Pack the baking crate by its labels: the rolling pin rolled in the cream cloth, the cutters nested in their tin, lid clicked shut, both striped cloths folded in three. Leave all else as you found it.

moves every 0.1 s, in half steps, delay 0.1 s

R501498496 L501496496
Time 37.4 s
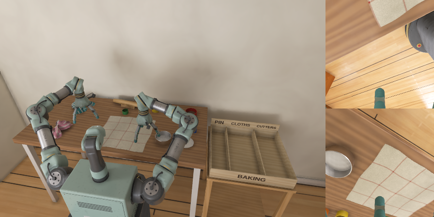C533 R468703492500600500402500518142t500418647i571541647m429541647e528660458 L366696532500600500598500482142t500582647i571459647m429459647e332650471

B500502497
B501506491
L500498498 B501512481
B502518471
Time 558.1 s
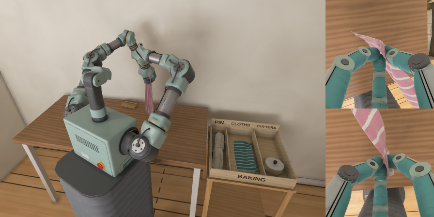C533 R475638541508587549566532432000t500496648i510508648m495505648e520590459 L463638601536592517591461515000t500510648i506495648m496497647e395606544

B513462486
B509471489
B506481493
B503491497
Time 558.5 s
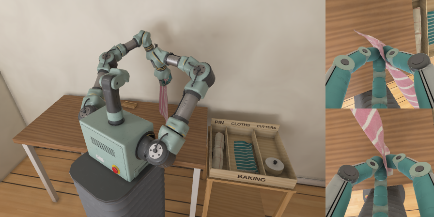C533 R500638533510587549563532429000t500496648i510508648m495505648e538590450 L491638593537592516592461510000t500510648i506495648m496497647e416606540

B504495497
B507491494
B514482490
B520473486
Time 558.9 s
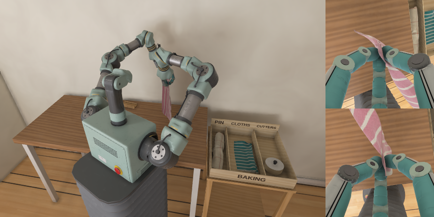C533 R502638532512587549562532429000t500496648i510508648m495505648e542590449 L495638592538591515591460509000t500510648i506495648m496496647e422606540

B526464481
B531457477
B536451474
B539447472
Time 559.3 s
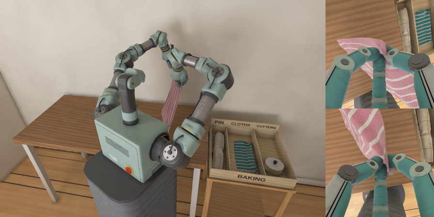C533 R526638528514587548558532425000t500496648i510508648m495505648e561591443 L521639589538591513592461505000t500510648i506495648m496496647e446606540

B541443469
B542440468
B543439467
B543439467
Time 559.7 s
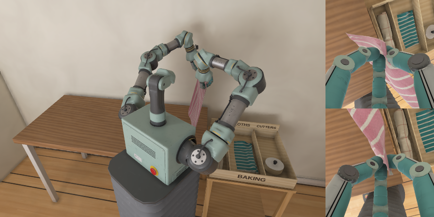C533 R561638521518587546552532421000t500496648i510508648m495505648e588590433 L562638582539591510592461497000t500510648i506495648m496496647e482606539

B543440468
B541443469
B538447472
B534453474
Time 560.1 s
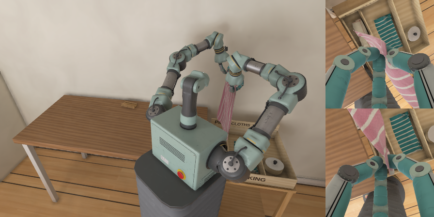C533 R600639508521587545545532417000t500496648i510508648m495505648e618590419 L606638569540592506591461489000t500510648i506495648m496496647e521606534

B530459478
B525466481
B519473486
B513482490
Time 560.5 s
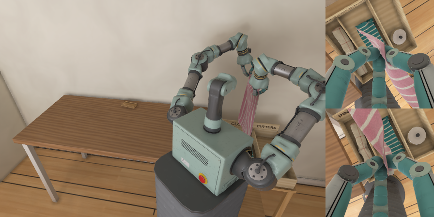C533 R626638497524587544540532414000t500496648i510508648m495505648e639590407 L636638557540592504591461483000t500510648i506495648m496496647e549606529

B507491495
hold
hold
hold
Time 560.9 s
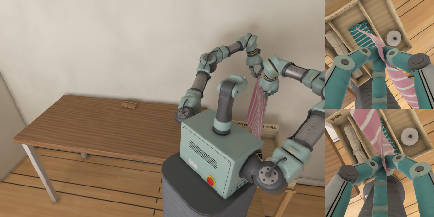C533 R634638493525587543538532413000t500496648i510508648m495505648e645590403 L645638553540592503590461481000t500510648i506495648m496496647e557606527

hold
hold
hold
hold
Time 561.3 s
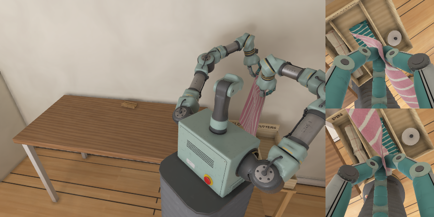C533 R632638495526587543538532413000t500496648i510508648m495505648e645590404 L643638555541591503590461482000t500510648i506495648m496496647e558606527

hold
hold
hold
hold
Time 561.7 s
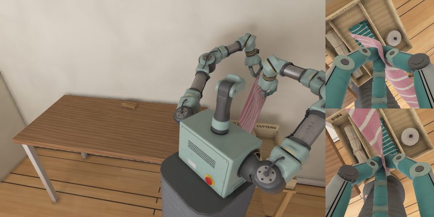C533 R633638494525587543538532413000t500496648i510508648m495505648e645590404 L644638554540591503590461481000t500510648i506495648m496496647e557606527

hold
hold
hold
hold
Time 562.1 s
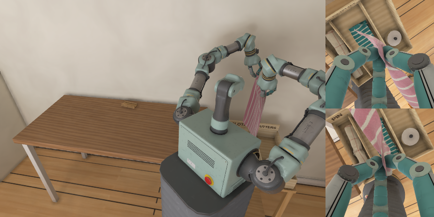C533 R633638494525587543538532413000t500496648i510508648m495505648e645590404 L644638554540591503590461481000t500510648i506495648m496496647e558606527

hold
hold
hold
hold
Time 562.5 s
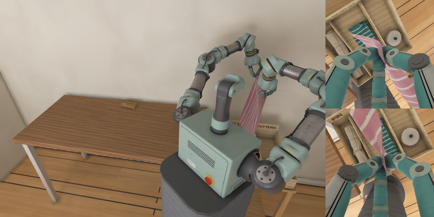C533 R633638494525587543538532413000t500496648i510508648m495505648e645590404 L644638554540591503590461481000t500510648i506495648m496496647e557606527

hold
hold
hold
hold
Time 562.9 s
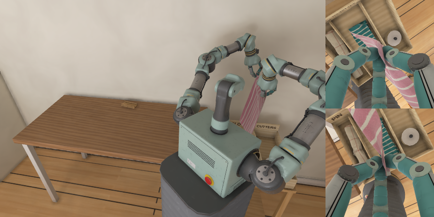C533 R633638494525587543538532413000t500496648i510508648m495505648e645590404 L644638554540591503590461481000t500510648i506495648m496496647e558606527

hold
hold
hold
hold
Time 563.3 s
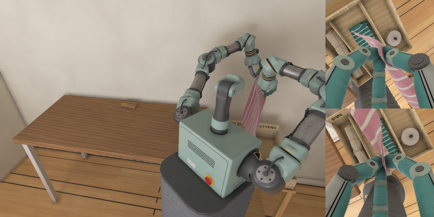C533 R633638494525587543538532413000t500496648i510508648m495505648e645590404 L644638554540591503590461481000t500510648i506495648m496496647e558606527

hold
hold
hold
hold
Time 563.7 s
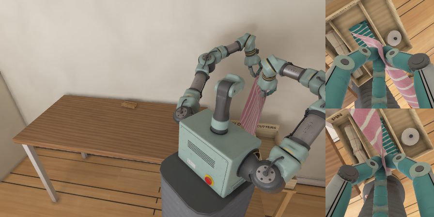C533 R633638494525587543538532413000t500496648i510508648m495505648e645590404 L644638554540591503590461481000t500510648i506495648m496496647e558606527

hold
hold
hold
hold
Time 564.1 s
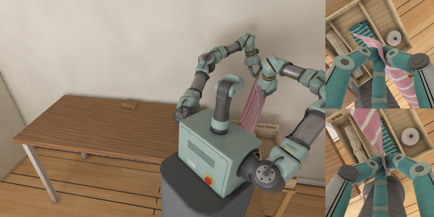C533 R633638494525587543538532413000t500496648i510508648m495505648e645590404 L644638554540591503590461481000t500510648i506495648m496496647e558606527

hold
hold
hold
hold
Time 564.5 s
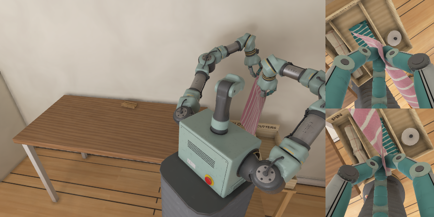C533 R633638494525587543538532413000t500496648i510508648m495505648e645590404 L644638554540591503590461481000t500510648i506495648m496496647e558606527

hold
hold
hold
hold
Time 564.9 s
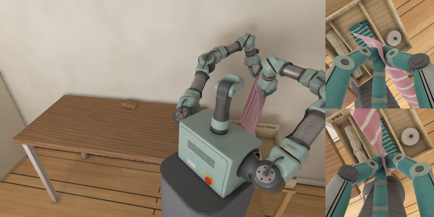C533 R633638494525587543538532413000t500496648i510508648m495505648e645590404 L644638554540591503590461481000t500510648i506495648m496496647e558606527

R499502496 L497502495
R499510496e501518504 L497510495e511518496
R499526496e501534504 L497526495e511532496
R499542496e501550504 L499542496e514550495
R499554496e503560505 L499554496e511560498
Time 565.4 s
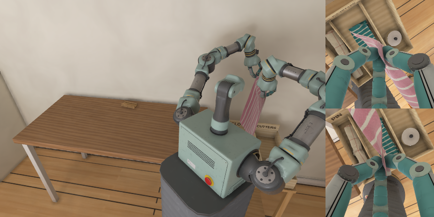C533 R633640494525587543538532413000t500496648i510508648m495505648e645592404 L644640554540591503590461481000t500510648i506495648m496496647e557608527

R499562496e505562505 L499560496e508564502
R499558496e505562505 L497558495e506560501
R499554496e503558505 L497554495e509558498
R499548496e501558504 L497548495e509556496
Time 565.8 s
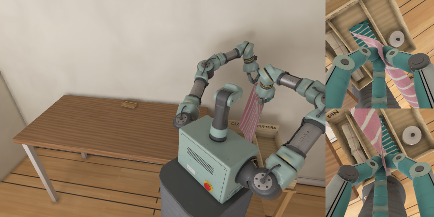C533 R633649494525587543538532413000t500496648i510508648m495505648e645602404 L644649554540591503590461481000t500510648i506495648m496496647e557618528

R499550496e501558504 L497548493e511556496
R499550496e501558504 L499550494e511556496
R499550496e501558504 L499550496e511556496
R499550496e501558504 L499550496e511556496
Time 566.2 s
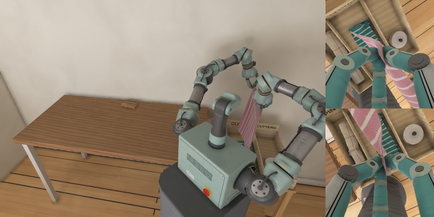C533 R633660494525587543538532413000t500496648i510508648m495505648e645611404 L644660554540591503590461481000t500510648i506495648m496496647e557627528

R499550498e501556504 L499550496e511556496
R499548498e501554504 L499548496e511554496
R499544498e501552504 L499544496e511552496
R499544496e501552502 L497544495e511552496
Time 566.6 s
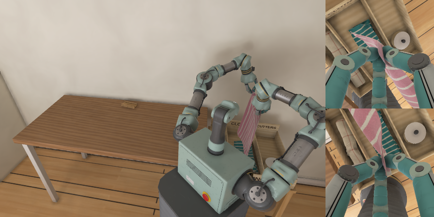C533 R633668494525587543538532413000t500496648i510508648m495505648e645620404 L644668554540591503590461481000t500510648i506495648m496496647e557636527

R499546496e501554502 L497546495e509554496
R499546496e501556502 L497546495e511554496
R499540496e500552502 L499540496e514552493
R499528496e498542501 L499528496e514542491
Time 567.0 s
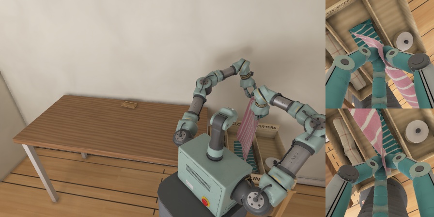C533 R633676494525587543538532413000t500496648i510508648m495505648e645628404 L644676554540591503590461481000t500510648i506495648m496496647e557644527

hold
hold
hold
hold
